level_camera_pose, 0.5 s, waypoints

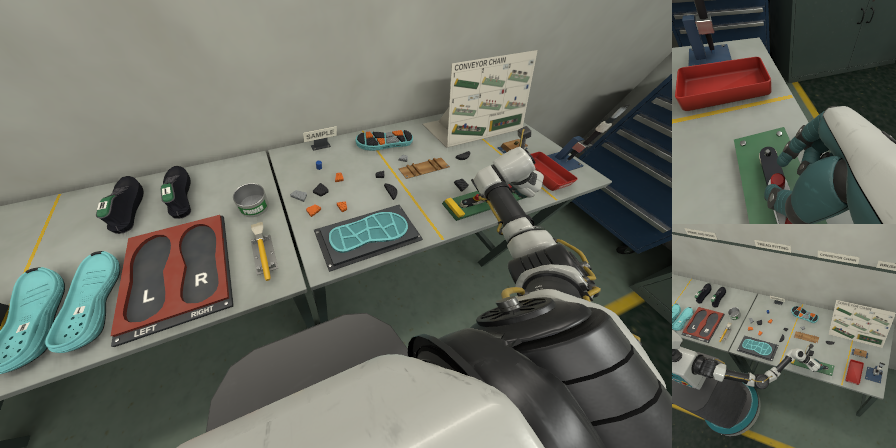R 601 536 545, 16 83 54, 96 -1 -28, 10, tips 15 30 124, 15 66 125, 6 43 73, -9 40 65, -21 39 58. Base. Camera 601, 1 82 57, 100 -1 0
R650634386516583554596499472010t500500500i500500500m500500500r500500500l500500500 B500500500

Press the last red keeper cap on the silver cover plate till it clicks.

R651635386516583554596500472014t500496501i499502500m500500501r500500501l500500501
